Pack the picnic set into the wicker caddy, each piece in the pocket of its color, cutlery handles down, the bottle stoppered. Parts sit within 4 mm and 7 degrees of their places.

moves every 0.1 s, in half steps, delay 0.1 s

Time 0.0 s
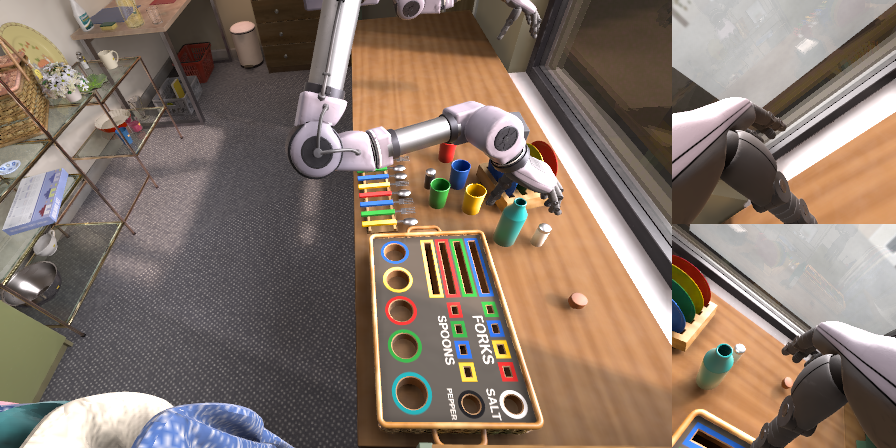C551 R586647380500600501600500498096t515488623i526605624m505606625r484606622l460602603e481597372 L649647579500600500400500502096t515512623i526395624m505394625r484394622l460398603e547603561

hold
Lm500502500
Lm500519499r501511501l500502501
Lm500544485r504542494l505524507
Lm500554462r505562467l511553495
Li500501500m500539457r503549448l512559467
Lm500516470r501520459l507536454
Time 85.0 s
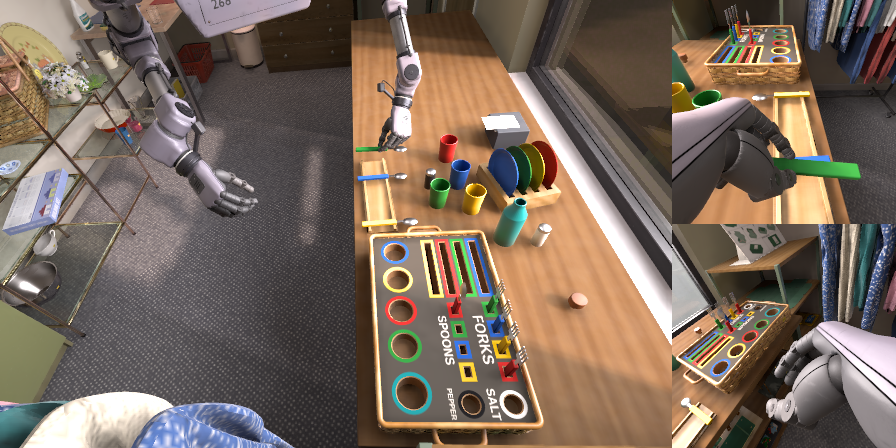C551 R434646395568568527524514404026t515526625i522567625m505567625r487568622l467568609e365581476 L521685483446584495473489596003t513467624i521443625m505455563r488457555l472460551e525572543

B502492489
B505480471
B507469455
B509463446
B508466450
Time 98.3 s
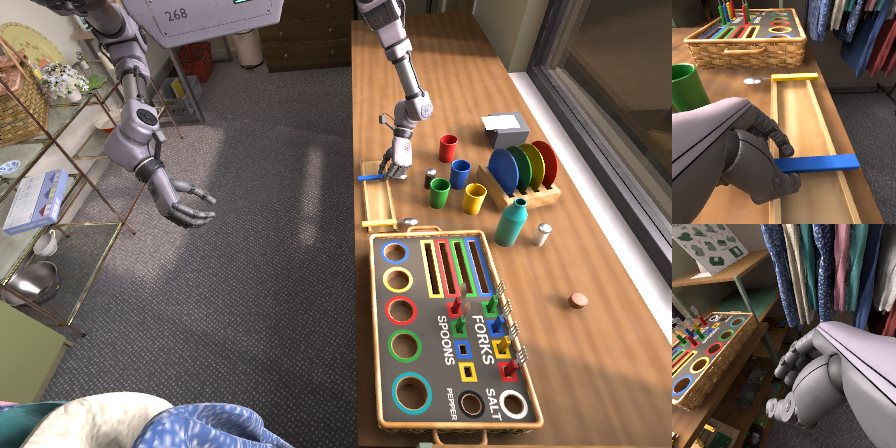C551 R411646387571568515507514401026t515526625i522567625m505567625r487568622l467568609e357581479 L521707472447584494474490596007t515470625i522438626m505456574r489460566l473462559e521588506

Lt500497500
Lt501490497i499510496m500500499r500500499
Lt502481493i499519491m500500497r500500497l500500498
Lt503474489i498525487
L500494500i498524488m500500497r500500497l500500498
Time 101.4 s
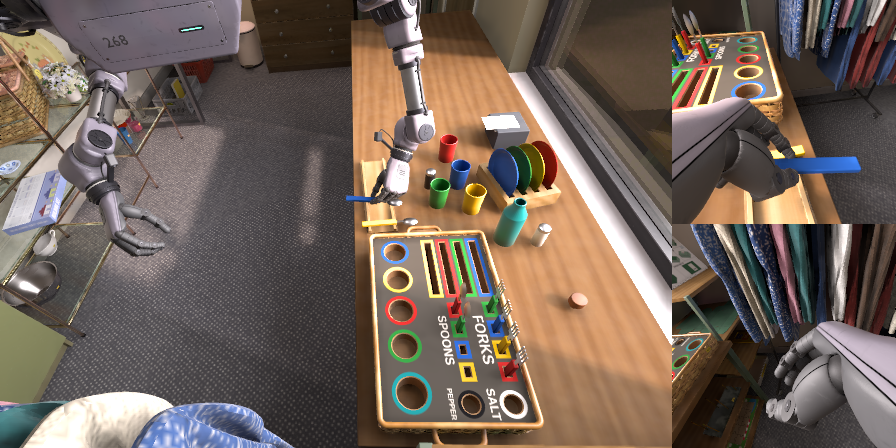C551 R388646367573568502490514401026t515526625i522567625m505567625r487568622l467568609e350581466 L511693431446584504491490599003t515467624i521442626m505455562r488457556l472460551e525574472

L501480456493498488500
L502468428492496476500
L506460412491494472500
L505458408488494469500
L508462408490494467500
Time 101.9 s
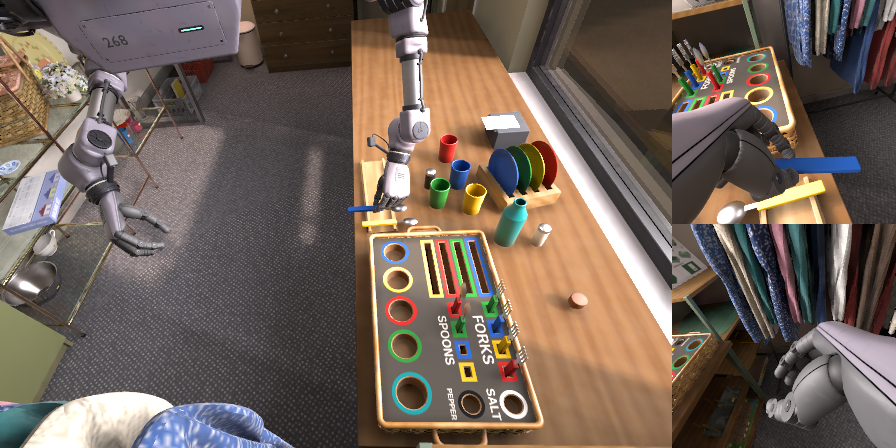C551 R388646367573568502490514401026t515526625i522567625m505567625r487568622l467568609e350581466 L513685413465593495486500599003t515467624i521442626m505455562r488457556l472460551e531567470

L506474435495494474500
L505480454494494482500
L506484462492496486500
L505486464491496489500
L506488465494496489500
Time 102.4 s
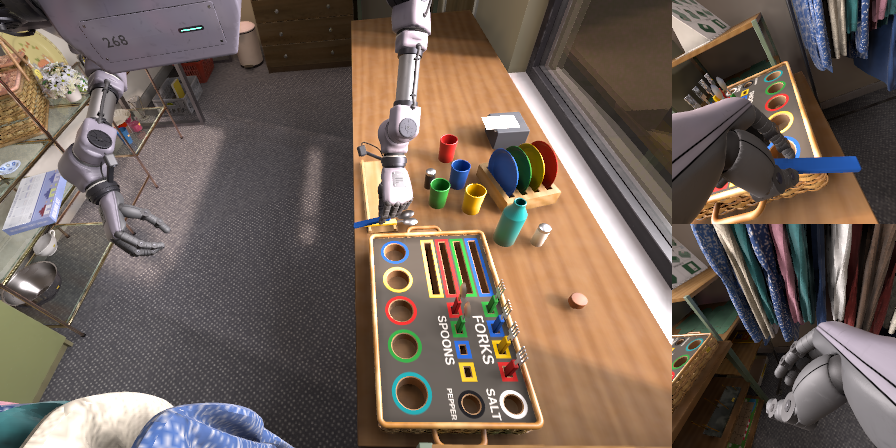C551 R387646367573568502490514401026t515526625i522567625m505567625r487568622l467568609e350581466 L515680399481598489483508598003t515467624i521442626m505455562r488457556l472460551e533565469

L504488469494496489500
L509482455491494485500
L513474432485492474500
L519468413483490468500
L519472410483488465500
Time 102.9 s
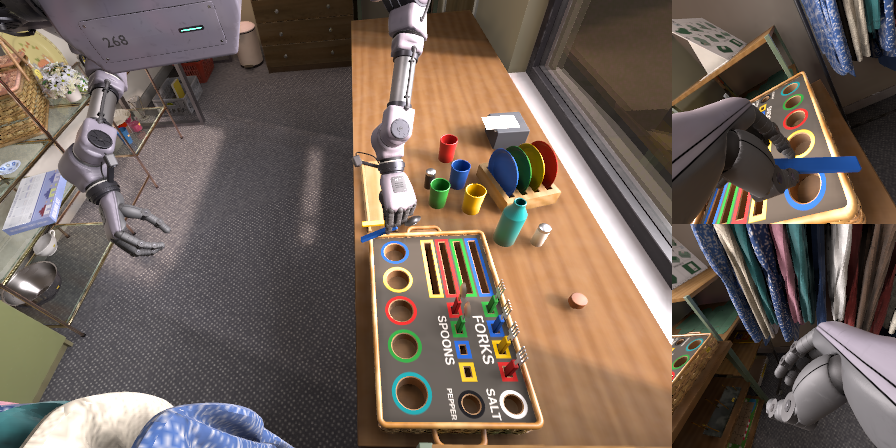C551 R388646367573568502490514401026t515526625i522567625m505567625r487568622l467568609e350581466 L518675387497598480480519596003t515467624i521442626m505455562r488457556l472460551e532568469

L522476410485488464500
L521484409489490463500
L525490405492490463500
L527496401495490461500
L530500398498492461500
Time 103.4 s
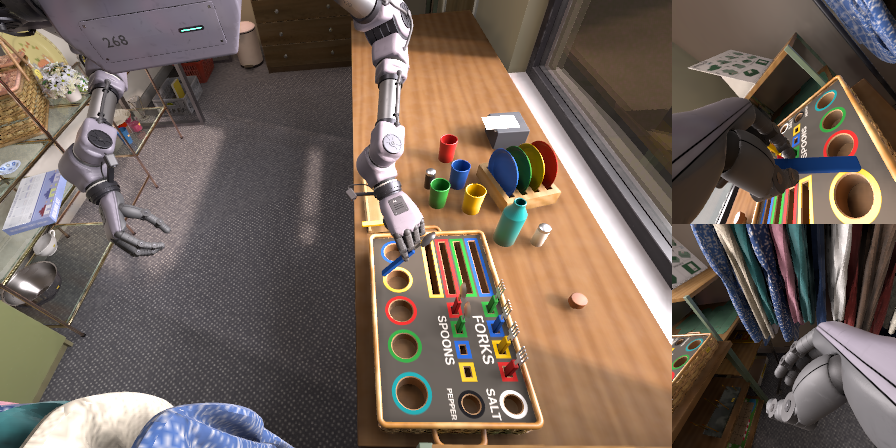C551 R388646367573569502490514401026t515526625i522567625m505567625r487568622l467568609e351581466 L527670360534590472480536591003t515467624i521442626m505455562r488457556l472460551e518589463

L532502394502492460500
L535504395504492459500
L536504396507494460500
L539504407509494463500
L545502410512494463500
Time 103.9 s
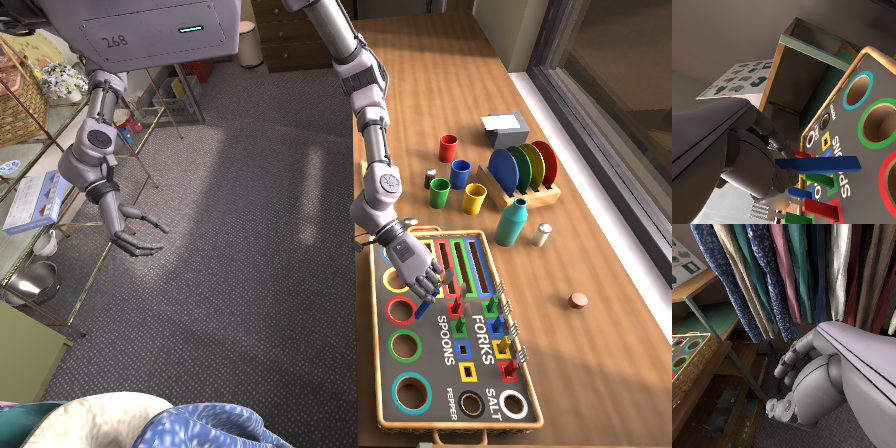C551 R387646367573569502490514401026t515526625i522567625m505567625r487568622l467568609e351581466 L537670333564573479488538592003t515467624i521442626m505455562r488457556l472460551e504608442

L545500420515494463500
L549498432516492465500
L545500453514494472500
L534506469510496480500
L521508484506498488500
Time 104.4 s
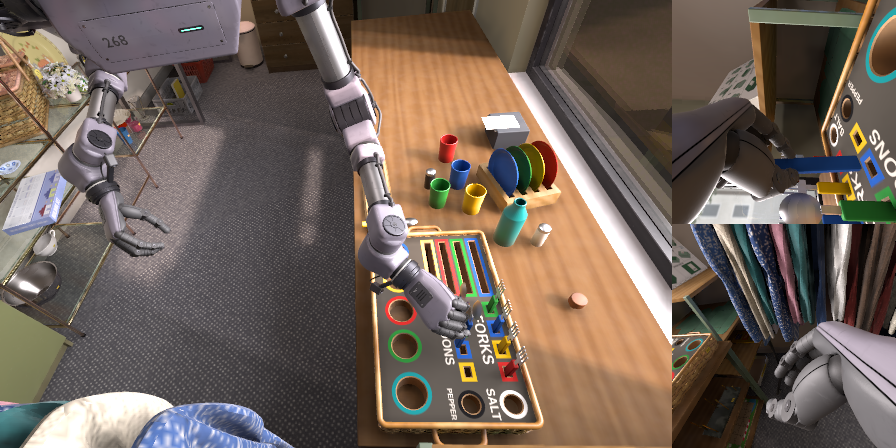C551 R388646367573568502490514401026t515526625i522567625m505567625r487568622l467568609e350581466 L549670318583555490492529595003t515467624i521442626m505455562r488457556l472460551e499614421

L509504495504498495500
L503500500
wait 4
L501500502
hold
hold
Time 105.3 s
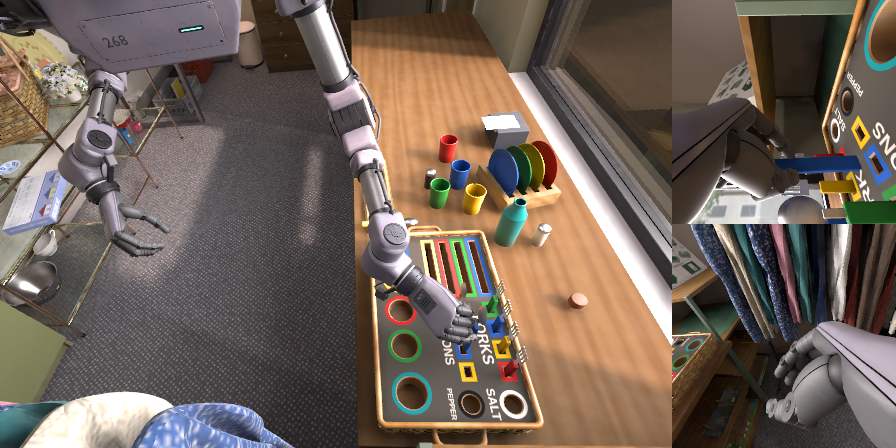C551 R387646367573568502490514401026t515526625i522567625m505567625r487568622l467568609e350581466 L550670318584553492492528596003t515467624i521442626m505455562r488457556l472460551e498614419

hold
L502508496503500500500
L504518495506498501500
L502522496
L499522498
L500520500501500502500
